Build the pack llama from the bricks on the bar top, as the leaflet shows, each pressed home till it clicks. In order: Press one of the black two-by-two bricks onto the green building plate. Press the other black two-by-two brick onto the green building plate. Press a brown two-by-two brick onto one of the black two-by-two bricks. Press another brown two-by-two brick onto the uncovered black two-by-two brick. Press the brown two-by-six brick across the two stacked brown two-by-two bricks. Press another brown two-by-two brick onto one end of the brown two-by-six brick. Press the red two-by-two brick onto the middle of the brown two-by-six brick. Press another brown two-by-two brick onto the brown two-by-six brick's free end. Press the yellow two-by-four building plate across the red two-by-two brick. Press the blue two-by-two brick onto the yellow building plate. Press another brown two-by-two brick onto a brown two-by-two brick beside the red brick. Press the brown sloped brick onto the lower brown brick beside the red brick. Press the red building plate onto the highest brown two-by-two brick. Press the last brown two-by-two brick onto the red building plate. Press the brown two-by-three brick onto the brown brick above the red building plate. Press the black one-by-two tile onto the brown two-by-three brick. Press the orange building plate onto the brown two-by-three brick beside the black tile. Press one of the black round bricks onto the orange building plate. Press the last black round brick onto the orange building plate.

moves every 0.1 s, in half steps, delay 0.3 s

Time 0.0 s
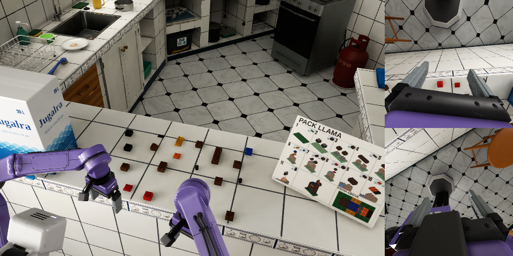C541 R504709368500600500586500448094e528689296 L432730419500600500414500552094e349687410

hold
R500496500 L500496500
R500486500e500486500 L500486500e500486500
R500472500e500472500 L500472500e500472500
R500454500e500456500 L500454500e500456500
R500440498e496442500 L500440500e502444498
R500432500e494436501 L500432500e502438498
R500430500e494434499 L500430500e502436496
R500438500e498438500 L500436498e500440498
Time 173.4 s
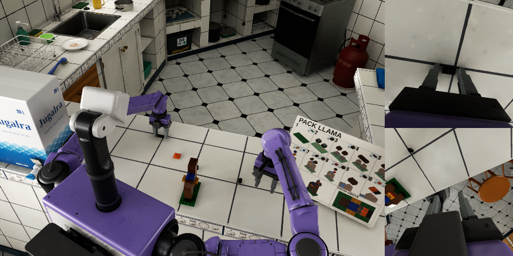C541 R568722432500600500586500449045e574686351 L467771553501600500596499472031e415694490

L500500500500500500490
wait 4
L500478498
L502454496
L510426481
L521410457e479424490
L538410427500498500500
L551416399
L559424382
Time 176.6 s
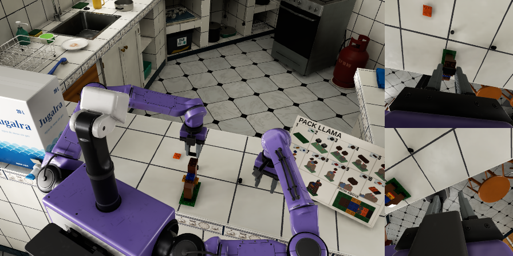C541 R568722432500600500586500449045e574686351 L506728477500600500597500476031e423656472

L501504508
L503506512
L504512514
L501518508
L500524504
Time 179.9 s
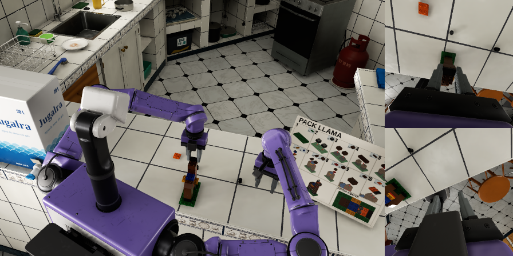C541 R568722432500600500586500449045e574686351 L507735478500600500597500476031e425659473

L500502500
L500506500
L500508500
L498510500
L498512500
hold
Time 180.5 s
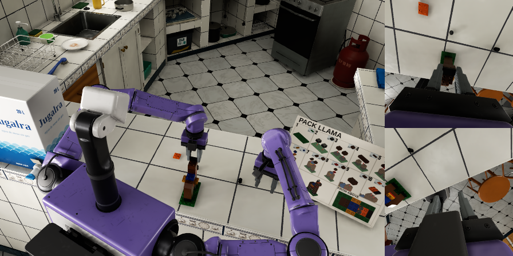C541 R568722432500600500586500449045e574686351 L507735478500600500597500476031e425659473

L500510500
L498508500
hold
L498508502
L500508502
L502508500
L500506498
L498508498
hold
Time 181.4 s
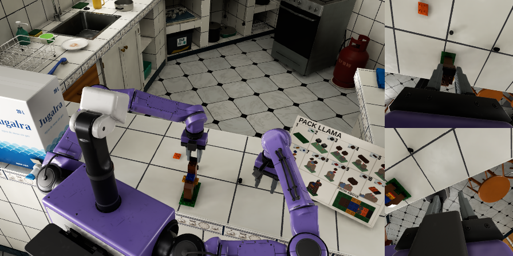C541 R568722432500600500586500449045e574686351 L507735478501600500597499476031e425659474

L496508500
L496506500
hold
hold
L496508502
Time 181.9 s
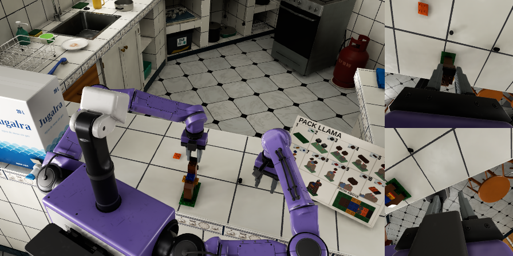C541 R568722432500600500586500449045e574686351 L507735478501600500597499476031e425659474

L498508502
L500508504
hold
L502508502
hold
L502508504
L502506502
L504508500
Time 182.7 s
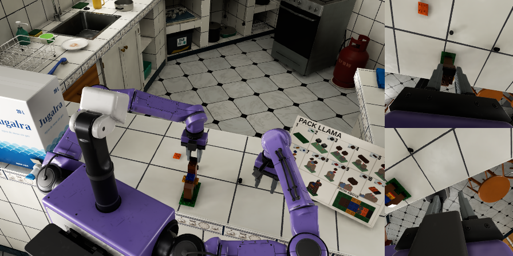C541 R568722432500600500586500449045e574686351 L507735478500600500597500476031e425659474

L504508498
L502506498
L502506496
L500508496
L499508494
L497506494
L495506495
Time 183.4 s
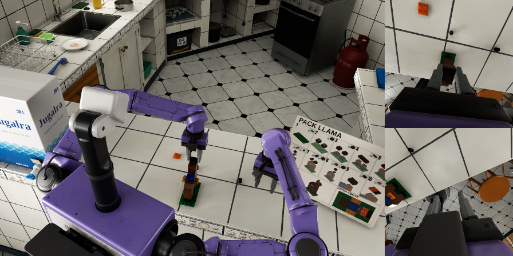C541 R568722432500600500586500449045e574686351 L507735478500600500597500476031e426659473

L494506497
L492506499
L494506501
L494508503
L494508503
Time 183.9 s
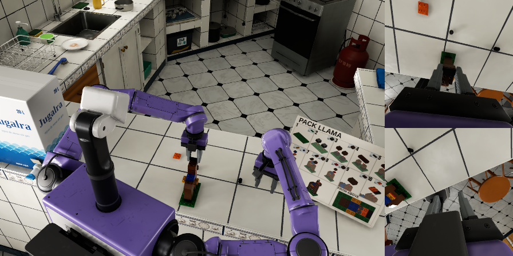C541 R568722432500600500586500449045e574686351 L507735478501600500597499476031e425659473

L495508505
L497508508
hold
L499508510
L499508510
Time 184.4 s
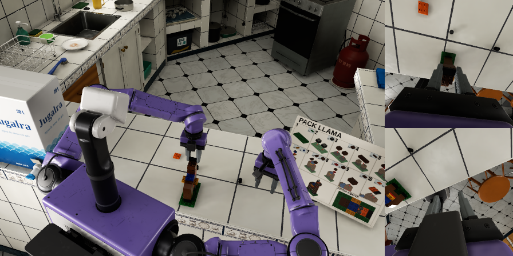C541 R568722432500600500586500449045e574686351 L506735478501600500597499476031e424659474

L501508508
hold
L502508504
L502508502
L502506500
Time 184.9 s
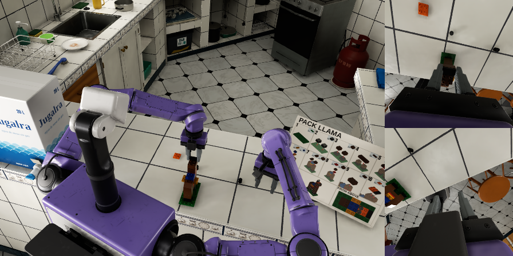C541 R568722432500600500586500449045e574686351 L506735479501600499597499476031e424659474

L502508500
L504508500
L504508498
L505506495
hold
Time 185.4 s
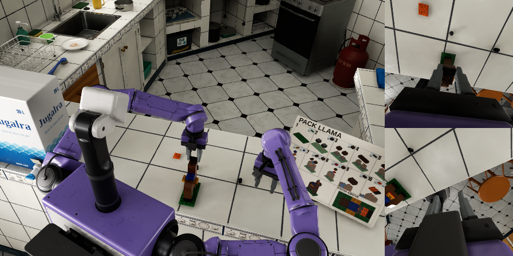C541 R568722432500600500586500449045e574686351 L507735479500600500597500476031e425660474

L505508495
L504508498
L502508498
L500506498
L498506500
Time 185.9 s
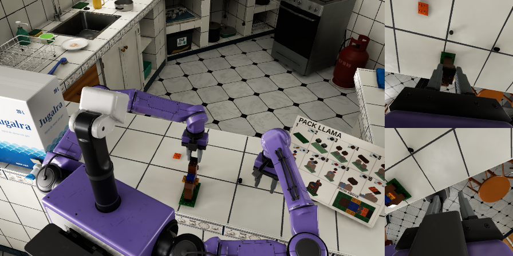C541 R568722432500600500586500449045e574686351 L507735478500600500597500476031e426660473

hold
L498508500
L498506498
L496506498
L498506500
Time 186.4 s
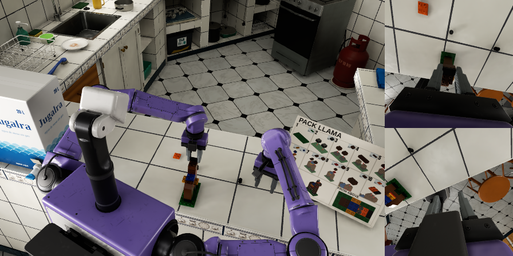C541 R568722432500600500586500449045e574686351 L507735478500600500597500476031e426659473

L500508500
hold
L500506502
hold
hold
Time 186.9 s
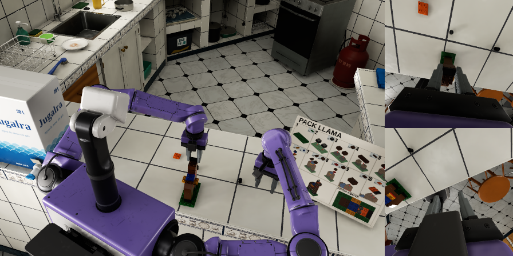C541 R568722432500600500586500449045e574686351 L507735478500600500597500476031e425659474

L498508502
L494508503
L495508505
L495508507
hold
L497508508
hold
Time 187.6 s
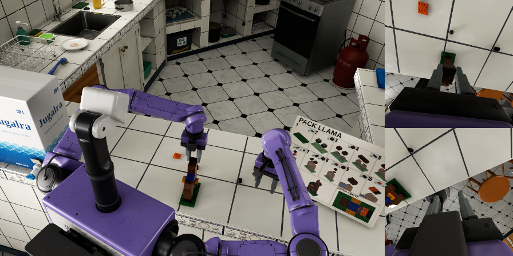C541 R568722432500600500586500449045e574686351 L506735478501600500597499476031e425659474

L501508506
hold
L500508502
L500508500
hold
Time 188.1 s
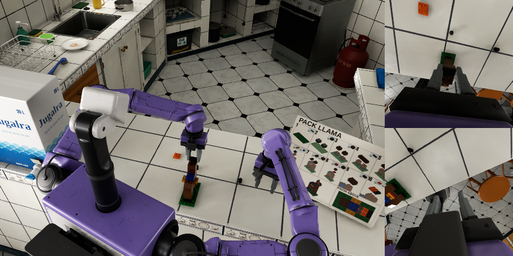C541 R568722432500600500586500449045e574686351 L506735478501600499597499476031e424660474

L498506500502502500500
L498508500500504500500
L498508500500502500500
L500506502500496500500
L500508502500494500500
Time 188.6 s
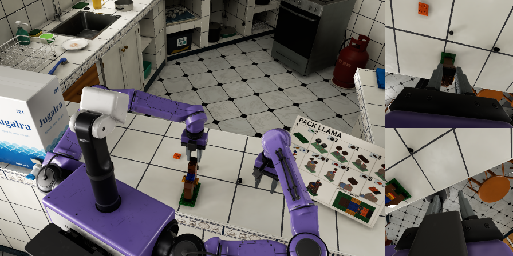C541 R568722432500600500586500449045e574686351 L507735478501600500597499475031e425659474

hold
L498508500500502500500
L498506502500506500500
hold
L498508502500500500500
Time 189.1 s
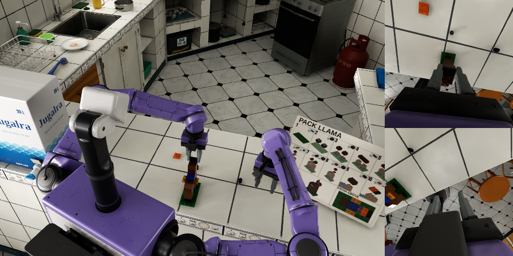C541 R568722432500600500586500449045e574686351 L507735478501600500597499477031e425659474

L500508504500494500500
hold
L498508504500500500500
L498506502500506500500
L500508502
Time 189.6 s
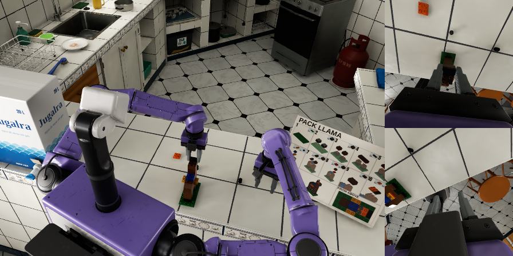C541 R568722432500600500586500449045e574686351 L507735478501600500597499476031e425659474

L502508502502502500500
L502508502502496500500
L502506502500494500500
L502508502500498500500
L502508500500504500500
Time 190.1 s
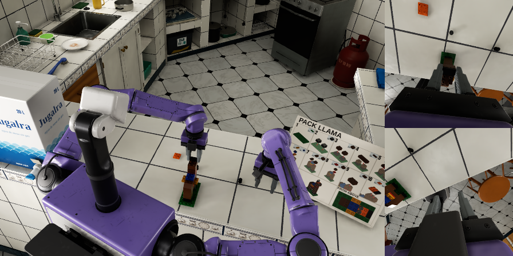C541 R568722432500600500586500449045e574686351 L507735478500600500597500475031e425660474

hold
L502506500500502500500
L502506500500496500500
L500506500500494500500
L500508500500496500500
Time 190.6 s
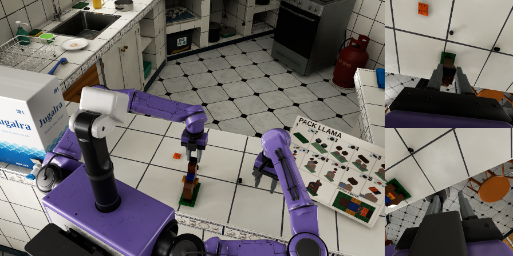C541 R568722432500600500586500449045e574686351 L507735478500600500597500475031e425660474

L500508502500502500500
L498508504500506500500
L498506504
L498506504500498500500
L499508506500494500500
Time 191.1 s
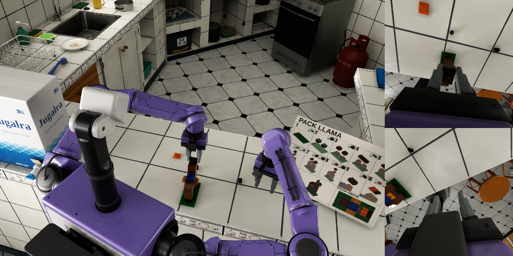C541 R568722432500600500586500449045e574686351 L507735478500600500597500476031e425659474

L501508506
L501508506500500500500
L500508504502506500500
L500506502
L500508500502502500500
